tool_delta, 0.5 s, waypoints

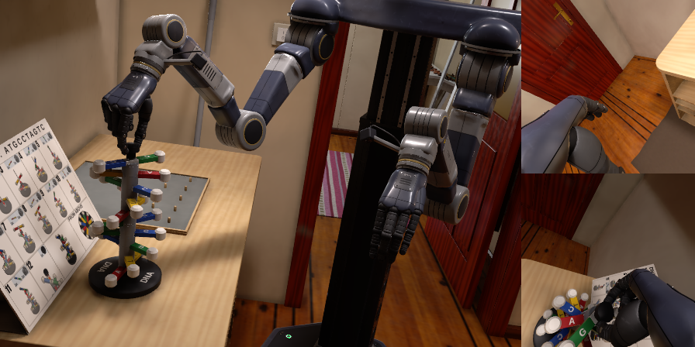R -207 367 1040, 1 100 0, -44 0 -90, 14, tips 13 26 124, 17 66 124, 6 44 65, -10 41 58, -22 41 52. L 291 466 952, 0 100 0, 41 0 91, 96, tips 15 12 123, 21 -106 124, 4 -106 125, -13 -107 122, -28 -104 102. Base. Camera 1417, 4 35 93, 99 -12 0

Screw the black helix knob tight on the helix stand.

R502499500500500626486t506521494i502483495m500501497r500500499l500501499 L500500500500500500500 B500500500
